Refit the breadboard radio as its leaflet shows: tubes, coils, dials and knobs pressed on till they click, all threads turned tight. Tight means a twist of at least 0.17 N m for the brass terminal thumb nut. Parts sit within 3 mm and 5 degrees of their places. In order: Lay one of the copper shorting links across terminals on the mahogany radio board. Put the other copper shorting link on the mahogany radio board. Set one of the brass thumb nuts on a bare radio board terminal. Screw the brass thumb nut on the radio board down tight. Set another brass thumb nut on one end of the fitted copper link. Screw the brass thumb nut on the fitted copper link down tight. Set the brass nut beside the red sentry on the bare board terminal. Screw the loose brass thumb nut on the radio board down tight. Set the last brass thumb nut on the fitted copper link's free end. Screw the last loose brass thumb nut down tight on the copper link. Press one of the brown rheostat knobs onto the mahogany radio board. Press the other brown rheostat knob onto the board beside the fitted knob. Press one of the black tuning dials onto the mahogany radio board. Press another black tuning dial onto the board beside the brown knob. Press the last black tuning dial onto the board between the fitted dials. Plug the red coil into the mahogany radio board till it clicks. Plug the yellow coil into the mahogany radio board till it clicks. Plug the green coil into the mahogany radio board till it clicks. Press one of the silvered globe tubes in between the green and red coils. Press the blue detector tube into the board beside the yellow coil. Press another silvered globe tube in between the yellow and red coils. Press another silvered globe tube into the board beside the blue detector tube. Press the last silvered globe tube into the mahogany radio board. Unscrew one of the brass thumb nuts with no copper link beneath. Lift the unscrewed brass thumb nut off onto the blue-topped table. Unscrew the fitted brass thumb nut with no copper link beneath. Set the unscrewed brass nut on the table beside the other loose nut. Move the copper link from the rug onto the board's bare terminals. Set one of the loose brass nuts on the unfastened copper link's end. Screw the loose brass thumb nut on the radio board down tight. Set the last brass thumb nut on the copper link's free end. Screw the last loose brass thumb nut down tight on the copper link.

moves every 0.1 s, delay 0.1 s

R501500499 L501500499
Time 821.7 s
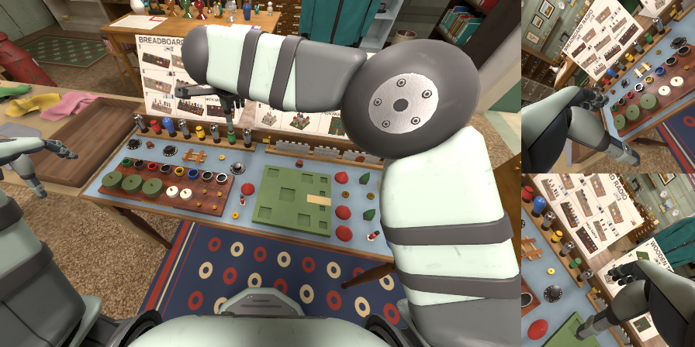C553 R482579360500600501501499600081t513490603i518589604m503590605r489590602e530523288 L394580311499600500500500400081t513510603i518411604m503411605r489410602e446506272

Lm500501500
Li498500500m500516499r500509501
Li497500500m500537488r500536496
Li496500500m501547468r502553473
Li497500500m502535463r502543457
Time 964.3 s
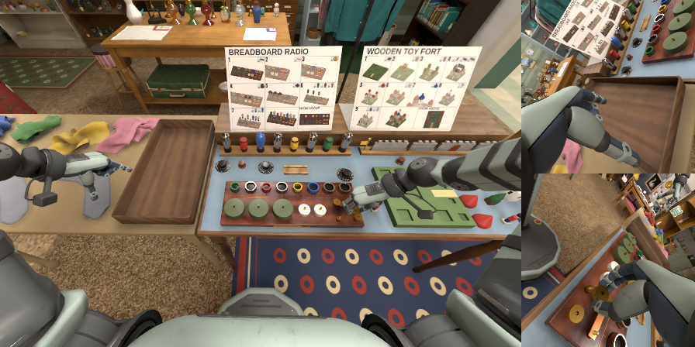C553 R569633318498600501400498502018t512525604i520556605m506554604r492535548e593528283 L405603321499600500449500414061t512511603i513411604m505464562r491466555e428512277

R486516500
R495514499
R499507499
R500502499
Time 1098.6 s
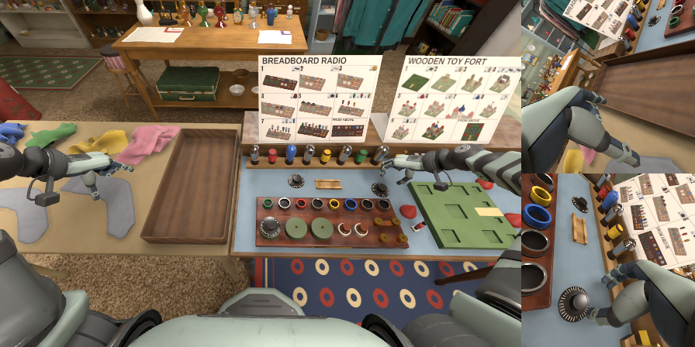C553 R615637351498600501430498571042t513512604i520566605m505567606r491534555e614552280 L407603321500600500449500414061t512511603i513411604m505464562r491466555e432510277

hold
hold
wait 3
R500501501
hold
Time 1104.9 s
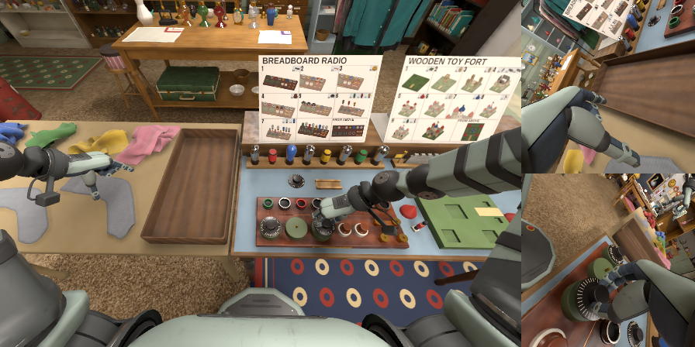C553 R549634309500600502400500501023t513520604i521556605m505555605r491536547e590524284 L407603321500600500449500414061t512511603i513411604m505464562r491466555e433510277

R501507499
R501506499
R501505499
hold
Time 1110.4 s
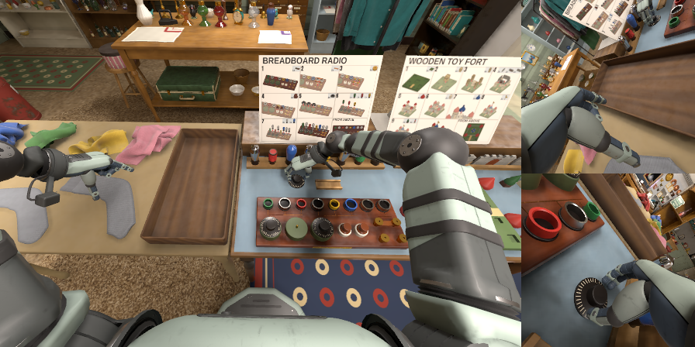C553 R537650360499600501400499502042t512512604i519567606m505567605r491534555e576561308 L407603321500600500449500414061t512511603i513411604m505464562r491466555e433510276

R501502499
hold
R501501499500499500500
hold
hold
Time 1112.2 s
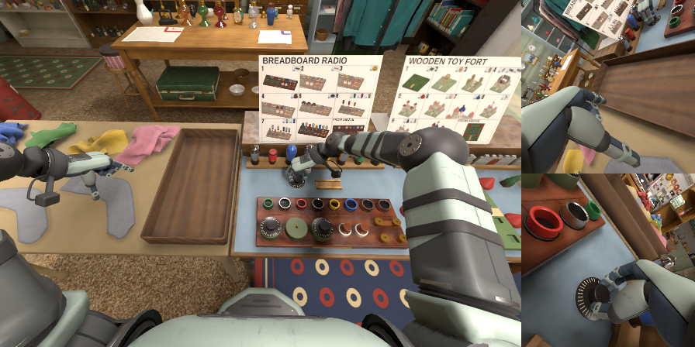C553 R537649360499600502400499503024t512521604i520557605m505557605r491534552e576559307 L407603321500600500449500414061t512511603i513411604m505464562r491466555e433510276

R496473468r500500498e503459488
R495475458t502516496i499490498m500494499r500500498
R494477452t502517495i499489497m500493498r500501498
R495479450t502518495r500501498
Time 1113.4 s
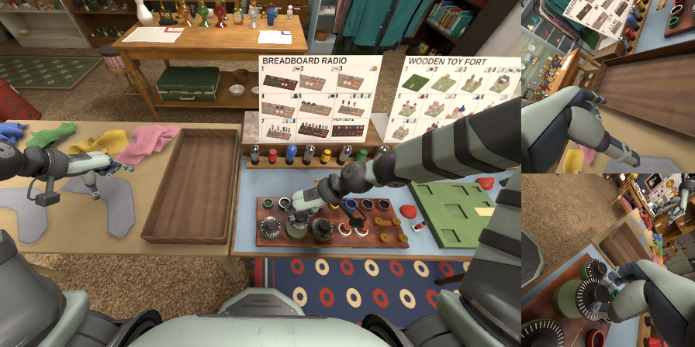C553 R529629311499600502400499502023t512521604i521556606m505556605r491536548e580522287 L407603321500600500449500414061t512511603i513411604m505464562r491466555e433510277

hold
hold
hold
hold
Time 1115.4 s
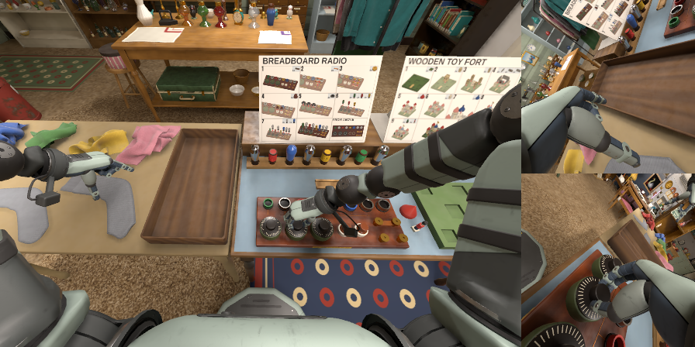C553 R529639310497600500400497502021t514522604i521556606m506555605r491536547e580530294 L407603321500600500449500414061t512511603i513411604m505464562r491466555e433510277

R505513499t503535484i496480493m498483493
hold
R505510499
R503504499
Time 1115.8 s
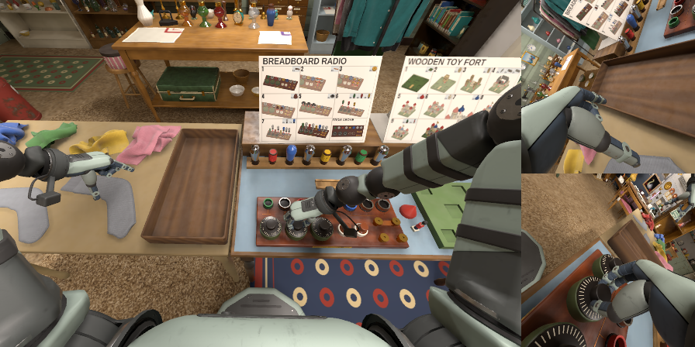C553 R529639310496600500400496502020t514522604i522555605m503554604r491537547e581531295 L407604321500600500449500414061t512511603i513411604m505464562r491466555e433510277

R501498499
R500496499
R500495499
R500495498
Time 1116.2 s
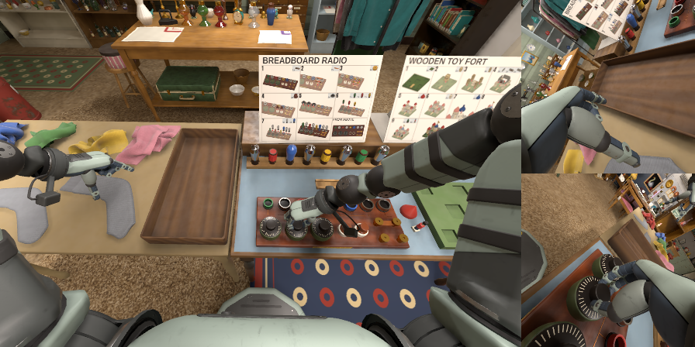C553 R529639309498600499400498502020t514523604i522556606m502554605r491537547e580529293 L407603321500600500449500414061t512511603i513411604m505464562r491466555e433510276

hold
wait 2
Rt501519494i497489497m501492496
R501498499t500501500i500500501m500499500
R501499499t500499500i500501500m500501500
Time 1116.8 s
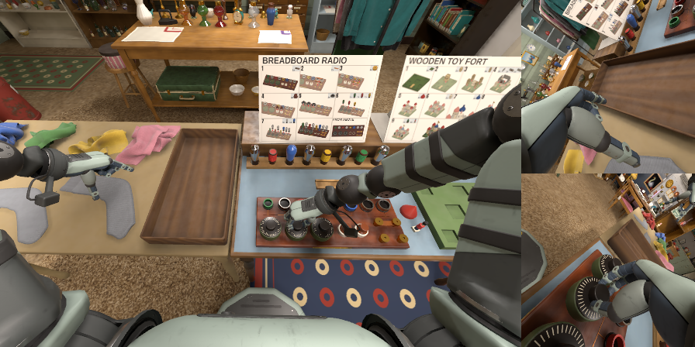C553 R529638309498600500400498502021t513522604i521557606m502554605r491537547e580529293 L407603321500600500449500414061t512511603i513411604m505464562r491466555e433510276

R501498500
R500491504500501500500t500501499i500501499m500501499
R499484512500503500500t500501500m500501500
R496484527500506499500t500497499i500505499m500505500
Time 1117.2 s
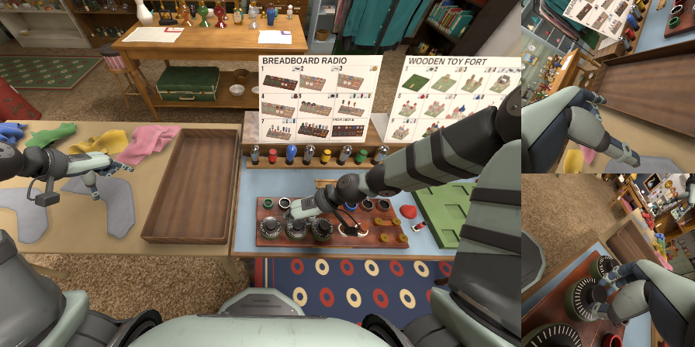C553 R529636310497600500400497502025t513519605i522558606m502555605r491537547e580528293 L407603321500600500449500414061t512511603i513411604m505464562r491466555e433510276

R493488541500509499500t500494500i499507500m501508501r500499504
R490491550500510500500t499492500i499508500m502511500
R489492553500511500500t499494500m502508500r500499504
R489492554501512500500r500499504
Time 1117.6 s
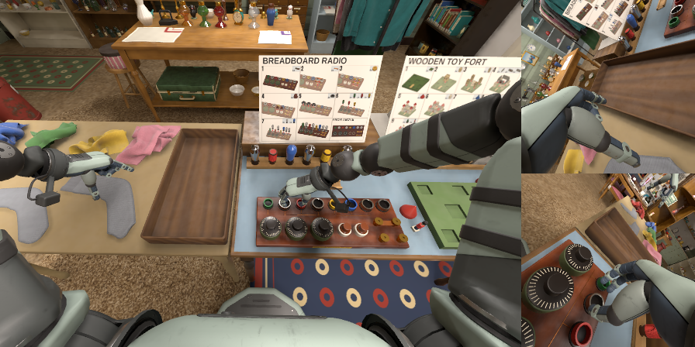C553 R525630326498600500401498513037t513515604i521565606m503563606r491536550e577527293 L407603321500600500449500414061t512511603i513411604m505464562r491466555e433510277

R489492554501512500500i499501500m501502500r500499504
R489493553501511500500r500499504
R489494553501511500500m501500500
R489494553501512500500
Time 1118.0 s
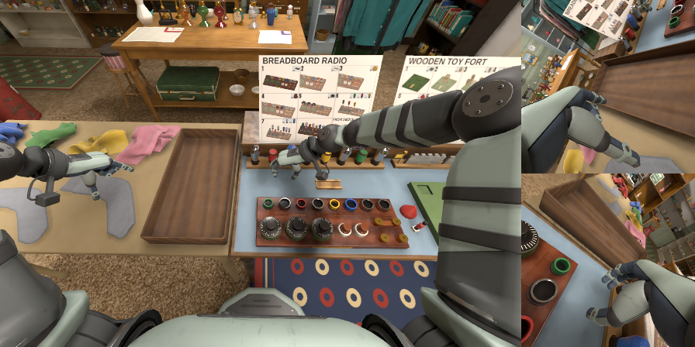C553 R520627349498600500405498530044t512511604i520568606m505568605r491534554e572533298 L407603321500600500449500414061t512511603i513411604m505464562r491466555e433510276

R490494553501512500500
R490495550501510500500
R491497544501509500500
R494503531501507500500
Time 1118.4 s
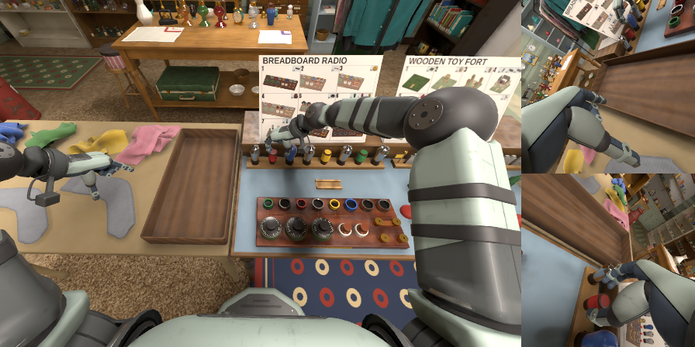C553 R516624372499600500411499545044t512511604i520568606m505568605r491534556e565543305 L407603321500600500449500414061t512511603i513411604m505464562r491466555e433510276

R498509517501504500500
R500508507
hold
hold
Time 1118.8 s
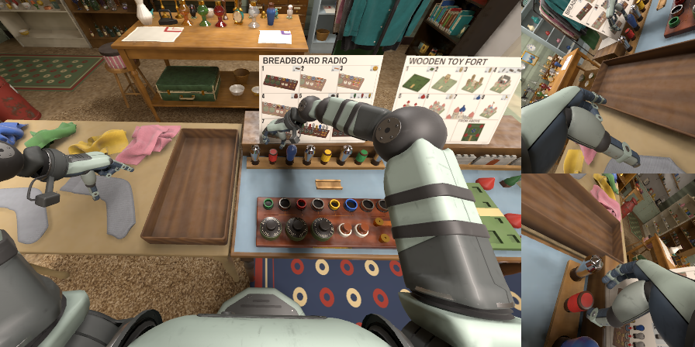C553 R514626381499600500414499551044t512511604i520568606m505568605r491534556e560551308 L407603321500600500449500414061t512511603i513411604m505464562r491466555e434510276

R501500498
R501502499
R502511499500501500500
R502520499
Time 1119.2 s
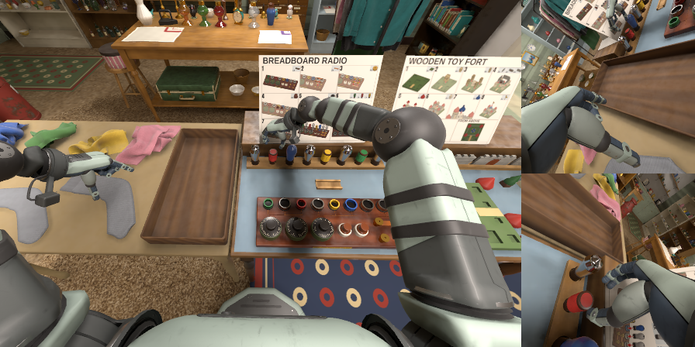C553 R514627382499600501414498551044t512511604i520568606m505568605r491534556e560552308 L407603321500600500449500414061t512511603i513411604m505464562r491466555e434510276

R502524499
R501522499
R501517498
R501511498
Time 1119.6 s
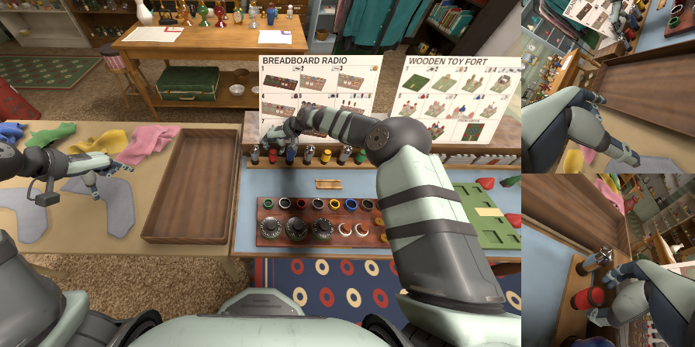C553 R514635382499600501414499552044t512511604i520568606m505568605r491534556e559557309 L407603321500600500449500414061t512511603i513411604m505464562r491466555e434510276

R501505499
hold
hold
hold
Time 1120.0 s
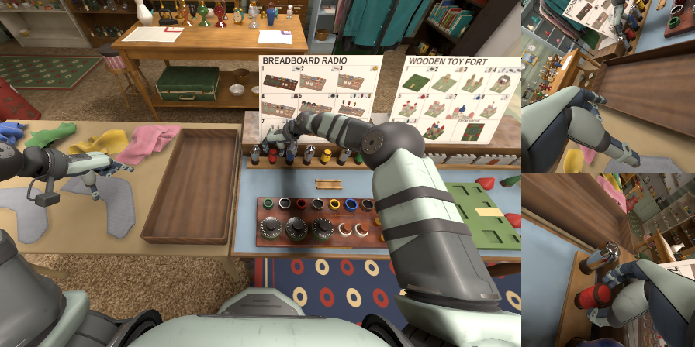C553 R514638382499600501414499552044t512511604i520568606m505568605r491534556e559560310 L407603321500600500449500414061t512511603i513411604m505464562r491466555e434510276

hold
R502500498
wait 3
R501501498500501500500t500504501i500496500m500496500
Rt500507501i500493500m500493500
R500501499t500510500i500490500m500490500
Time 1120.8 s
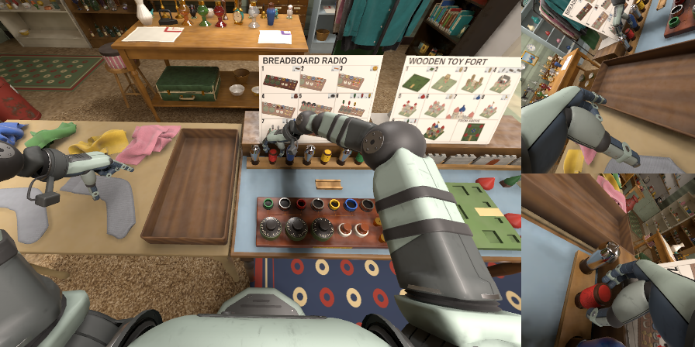C553 R515638381499600501415499552042t512512604i520567606m505567605r491534556e559559310 L407603321500600500449500414061t512511603i513411604m505464562r491466555e434510276

Rt500511500i500489500m500489500
Rt500505500i500493500m500494500
Rt500503499i500497499m500499499
Rt501510497i499495498m500497498r500500499
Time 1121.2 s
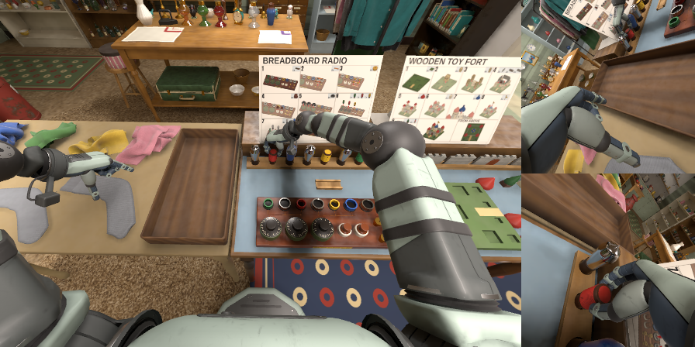C553 R514638382499600501415499552026t512518605i520558606m506557606r491534556e559559310 L407603321500600500449500414061t512511603i513411604m505464562r491466555e434510276

Rt502517495i499493497m500494497r500500497
Rt502519494i499491497m499492497
R501498498t502518495i499490497
R502489498m500492497r500500498
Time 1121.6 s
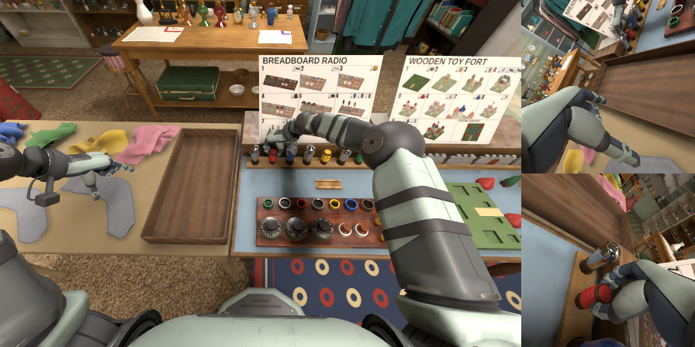C553 R514638381499600501415499552025t513520604i520558605m505557605r491534553e559559310 L407603321500600500449500414061t512511603i513411604m505464562r491466555e434510276

R503479497r500500498
R505471490500499500500r500500498
R509469480
R514471470r500500498e514458484
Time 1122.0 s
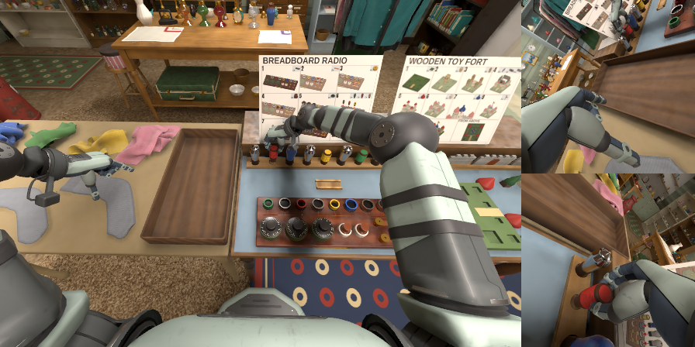C553 R515631380499600501415499552024t513520604i521558605m506557605r491534551e561552308 L407603321500600500449500414061t512511603i513411604m505464562r491466555e434510276

R518478461e518458480
R520485455e518462478
R522490454r500501498e516466477
R521494453e516472477
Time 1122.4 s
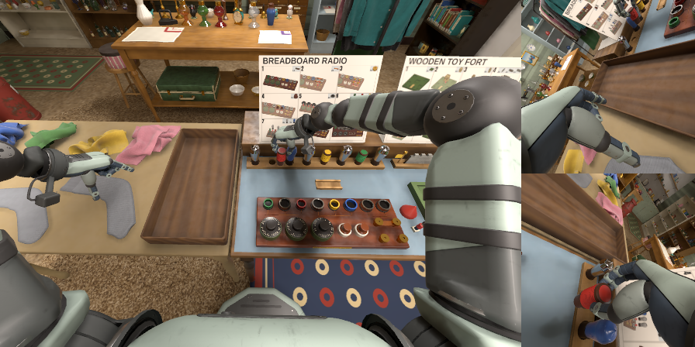C553 R521621365499600501414498552024t513520604i521558605m506557605r491534549e570534300 L407603321500600500449500414061t512511603i513411604m505464562r491466555e433510276

R521496453
R522500453
R521502455r500501499
R519506459
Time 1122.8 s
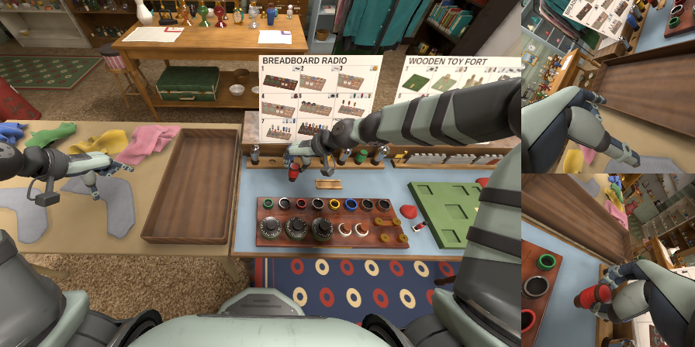C553 R529619345499600501414498551024t513520604i521558605m506557605r491535547e579524289 L407603321500600500449500414061t512511603i513411604m505464562r491466555e433510276

R516510466
R511515477
R505517489
R502513496
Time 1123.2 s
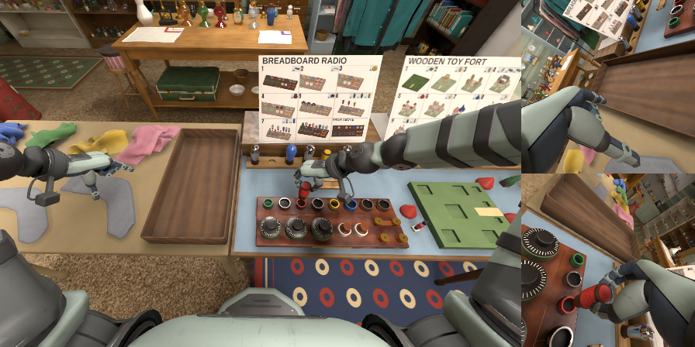C553 R535623331499600501414498551024t513520604i521558605m506557605r491536547e585522285 L407603321500600500449500414061t512511603i513411604m505464562r491466555e433510277

hold
hold
hold
R502505500
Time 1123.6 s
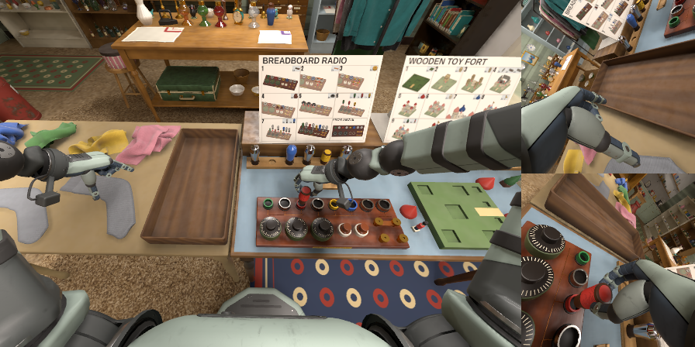C553 R536626330499600501414499551024t513520604i521558605m506557605r491536547e586523285 L407603321500600500449500414061t512511603i513411604m505464562r491466555e433510276

R502510501
R502511500
R501508499
R501507499
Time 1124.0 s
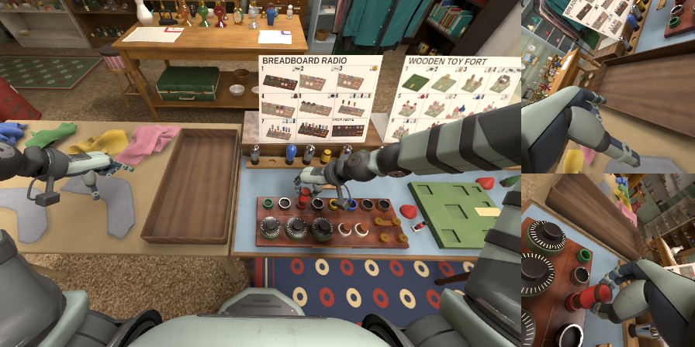C553 R536629331499600501414499551024t513520604i521558605m506557605r491536547e585525287 L407603321500600500449500414061t512511603i513411604m505464562r491466555e433510276

R501506499
R502504499
hold
hold
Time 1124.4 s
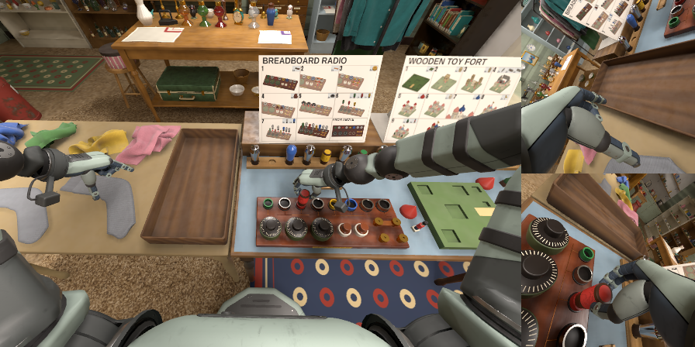C553 R536631331499600501414499551024t513520604i521558605m506557605r491536547e585526289 L407603321500600500449500414061t512511603i513411604m505464562r491466555e433510276

Rt503517495i498489497
R501501499t504521494i497487497m499490497
R501504499t505533486i497481494m499484493r500500501
R501506499t505539481i497477492m499481492
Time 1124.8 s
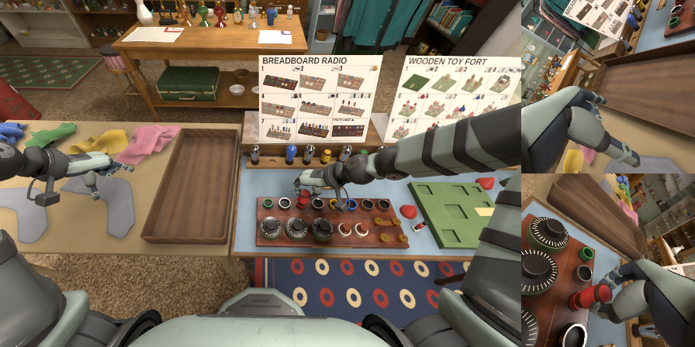C553 R536631331499600501414499551024t514520604i520558605m505556605r491536547e586527289 L407603321500600500449500414061t512511603i513411604m505464562r491466555e433510276

R502507499t505540480i497477491m499481491
R503507499
R504509498500500499500r500500499
R504512498
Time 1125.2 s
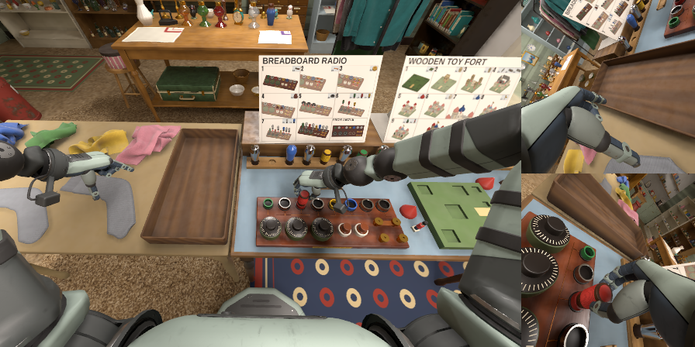C553 R536632331498600501414498551023t514521604i520557605m504556605r491536547e586528290 L407603321500600500449500414061t512511603i513411604m505464562r491466555e433510277

R505514497
R506516497
hold
R505514497
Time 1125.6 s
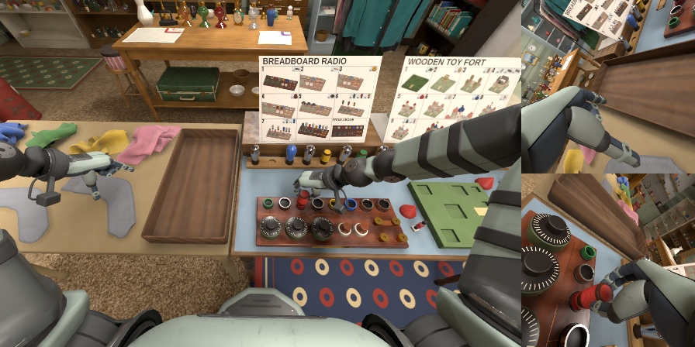C553 R536633332498600502414497551023t514521604i519557605m504556604r491536547e586529291 L407604321500600500449500414061t512511603i513411604m505464562r491466555e433511278

R504507498
R502500499
R501498500
R502497499
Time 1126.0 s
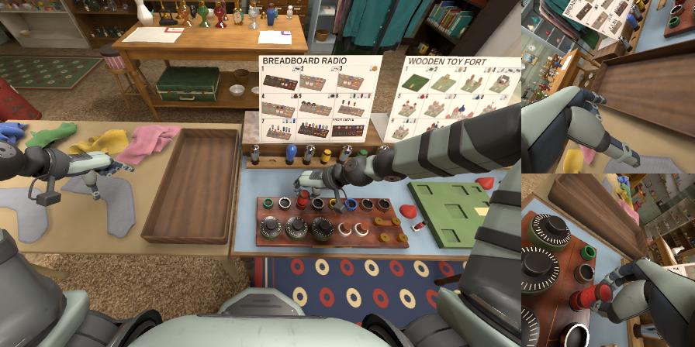C553 R536632331499600501414499551023t514521604i519558605m504556605r491536547e585528290 L407604321500600500449500414061t512511603i513411604m505464562r491466555e433510277

R502497499
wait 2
R501499499t501522493i499488497m501490496
Rt500499500i500499500m500499500
Ri500501500m500501500
R502498500
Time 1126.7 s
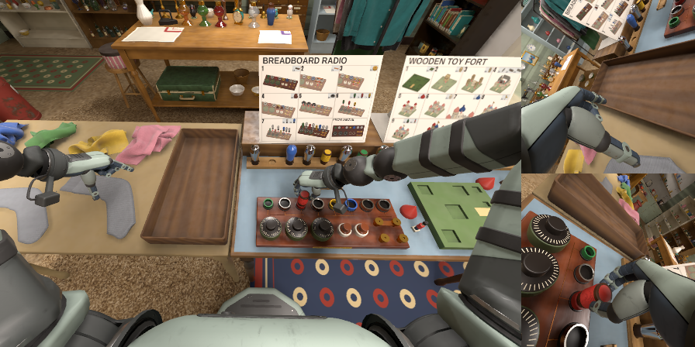C553 R536632331499600501414499551025t514520605i520559606m504557605r491536547e585527289 L407603321500600500449500414061t512511603i513411604m505464562r491466555e433510276

R503490502t500500499i500501500m500501500
R506482507
R514483520t500496500i499504500m500504500
R522490533t499493500i500507499m500508499r500499504
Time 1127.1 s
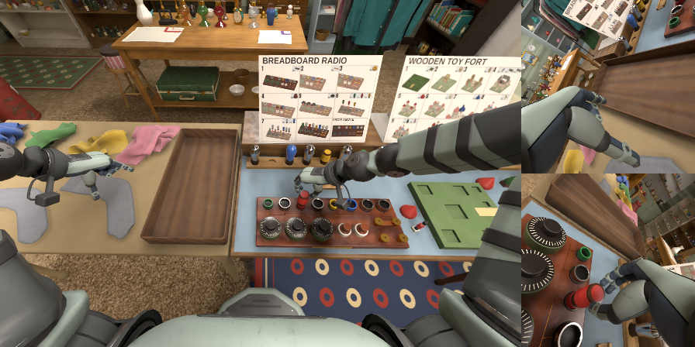C553 R537628332499600501414499551028t514519604i520561606m504558606r491536547e585525287 L407603321500600500449500414061t512511603i513411604m505464562r491466555e433510276

R526495543t499492500i500508499m501509499r500498506
R528496547t499495500i501504500m501506500r500498507
R528496547
R529496546r500500503
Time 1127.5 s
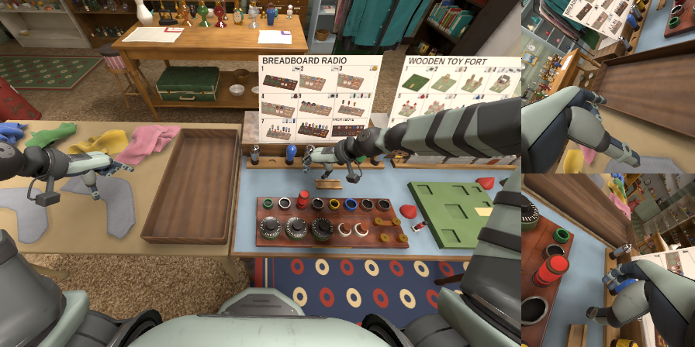C553 R547624349499600501414499551043t513512604i520568605m505567605r491534552e587529290 L407603321500600500449500414061t512511603i513411604m505464562r491466555e433510276

R529497546
R529499546501500501500
R527500543
R524501538501500500500
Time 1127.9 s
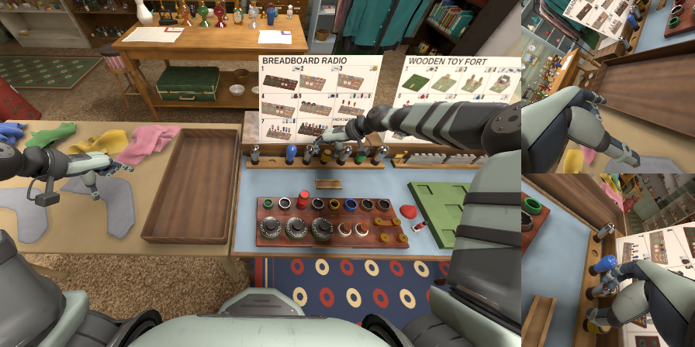C553 R559623369499600501414499551044t513511604i520568606m505568605r491534555e588541297 L407603321500600500449500414061t512511603i513411604m505464562r491466555e433510276

R517506527
R510511515
R505508506
R502503502
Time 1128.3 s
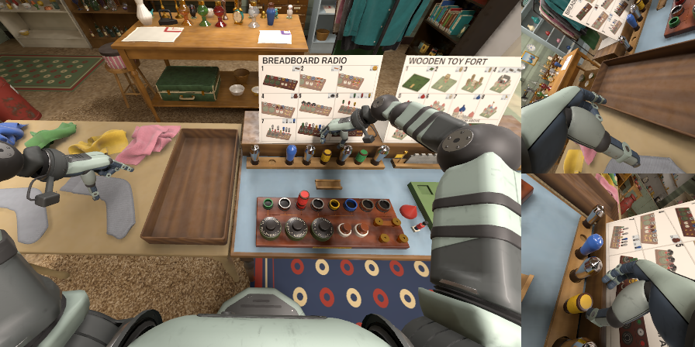C553 R566625381499600501414499551044t513511604i520568606m505568605r491534555e587556303 L407603321500600500449500414061t512511603i513411604m505464562r491466555e433510276

hold
hold
hold
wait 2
R501501500
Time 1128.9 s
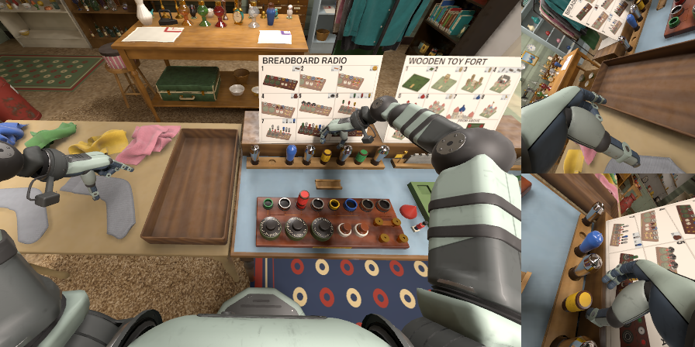C553 R566626382499600501414499551044t513511604i520568606m505568605r491534555e587557303 L407603321500600500449500414061t512511603i513411604m505464562r491466555e433510276

hold
hold
hold
R501511499
R502522498
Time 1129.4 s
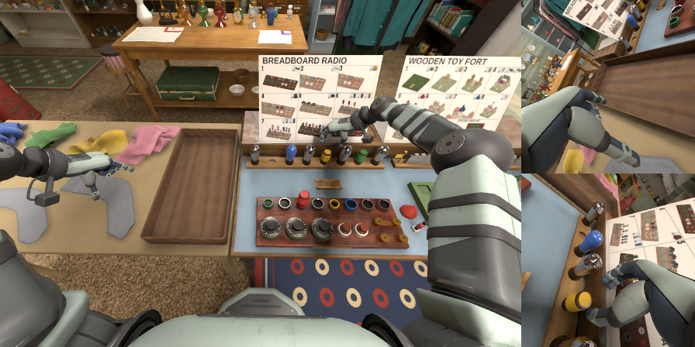C553 R566626382499600501414499551044t513511604i520568606m505568605r491534555e586558304 L407603321500600500449500414061t512511603i513411604m505464562r491466555e433510276

R502526498
R502523499
R501517499
R500511499
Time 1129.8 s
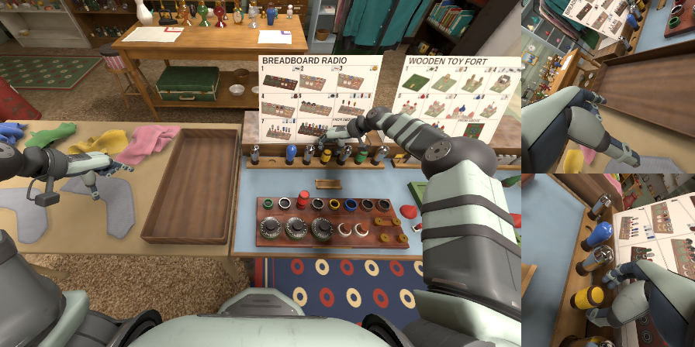C553 R567635382499600501414499551044t513511604i520568606m505568605r491534555e586564304 L407603321500600500449500414061t512511603i513411604m505464562r491466555e433510276

R500506499
hold
hold
hold
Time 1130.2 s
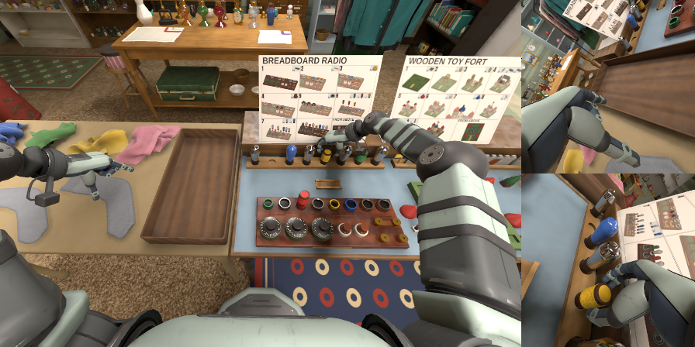C553 R567638382499600501414499551044t513511604i520568606m505568605r491534555e586566305 L407603321500600500449500414061t512511603i513411604m505464562r491466555e433510276

R501500500500501500500t500504500i500497500m501497500
R501500500500502500500t500507500i500493500m501493500
Rt500510500i500490499m500490500
R501501499t500511500i500489499m500489500
Rt500510500i500494500m500495500
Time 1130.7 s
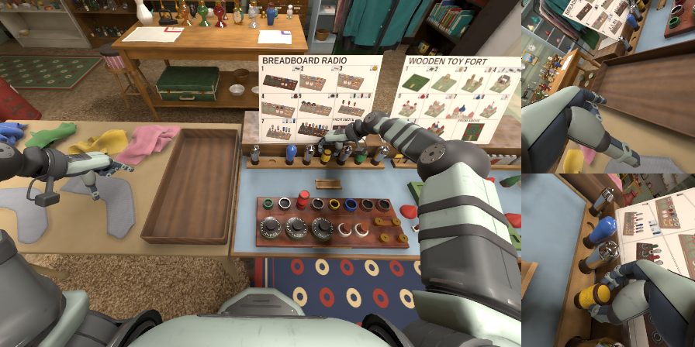C553 R567638382500600501415499553029t513518604i520560605m505559605r491534555e586565305 L407603321500600500449500414061t512511603i513411604m505464562r491466555e433510276

Rt500499500i499500500m500499500
Rt500505498i499497499m500497498
R501501499t501512497i499494498m500494497r500500498
Rt502517495i499492498m499492497
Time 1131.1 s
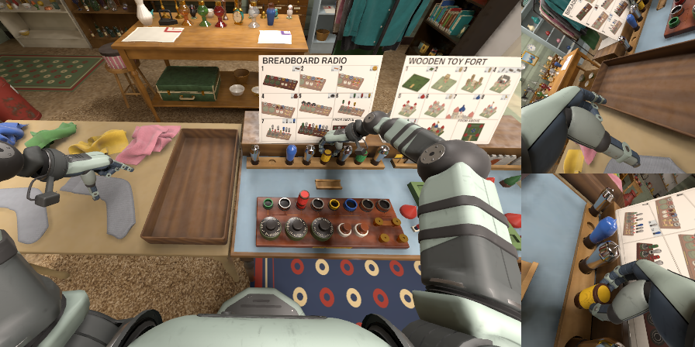C553 R567638382500600501415499553026t513519604i520559605m505557605r491534555e586565305 L407603321500600500449500414061t512511603i513411604m505464562r491466555e433510276

R501499499r500500498
R501490499500499501500t501517496i499491498r500500498
R501479497t501516496m500492498r500500498
R500474485500499500500r500500498
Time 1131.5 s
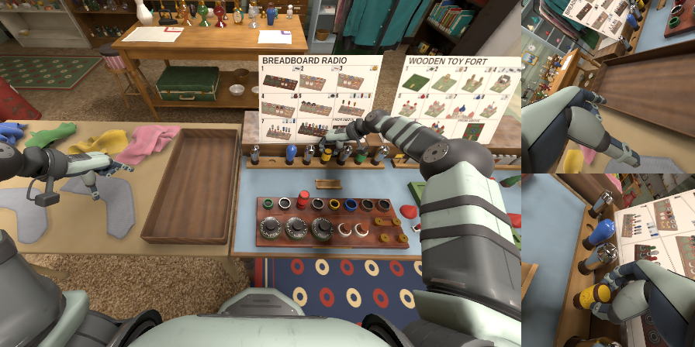C553 R567635381499600501415498552024t513520604i520558605m505556605r491534552e586564304 L407603321500600500449500414061t512511603i513411604m505464562r491466555e433510276

R500474470
R500477457r500500498e511445476
R500482451
R499487447
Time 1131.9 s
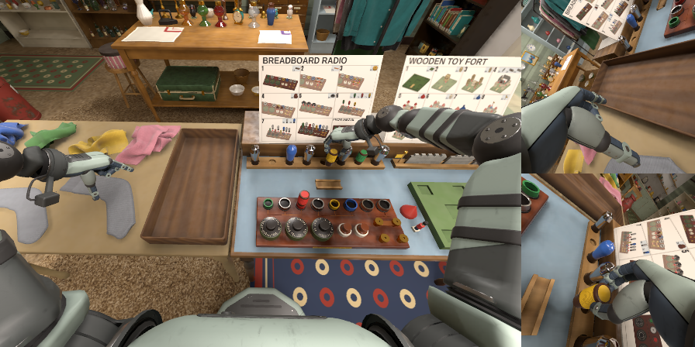C553 R566625368499600502414498552024t513520604i520558605m505556605r491534550e591545298 L407603321500600500449500414061t512511603i513411604m505464562r491466555e433510276

R498490447r500501498
R498493446499500501500
R498496447
R499500450
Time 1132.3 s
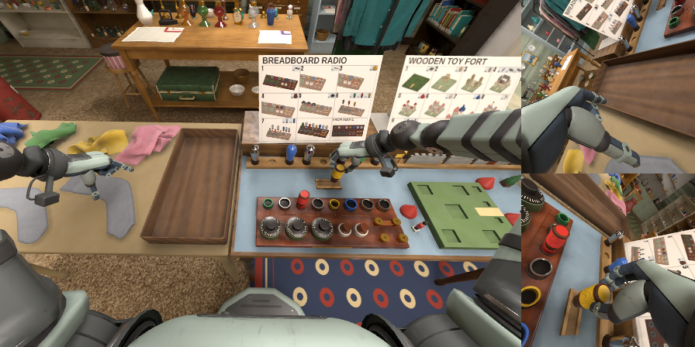C553 R564621346498600501414498552024t513520604i520558605m505556605r491535548e596529284 L407603321500600500449500414061t512511603i513411604m505464562r491466555e433510276

R499505458r500501499
R500512472
R500517486
R501513495499500500500
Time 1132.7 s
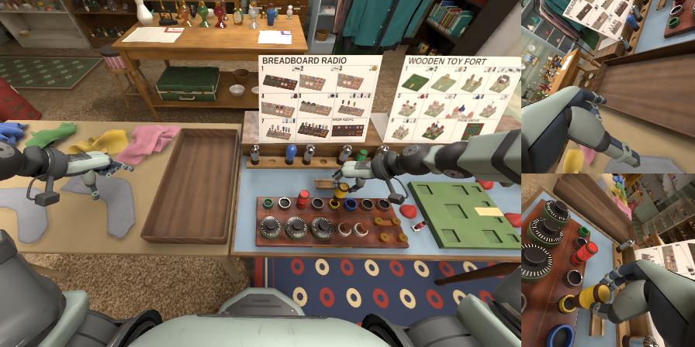C553 R563624332498600501414498551024t513520604i520558605m505556605r491536547e598524276 L407603321500600500449500414061t512511603i513411604m505464562r491466555e433510277

hold
hold
hold
hold
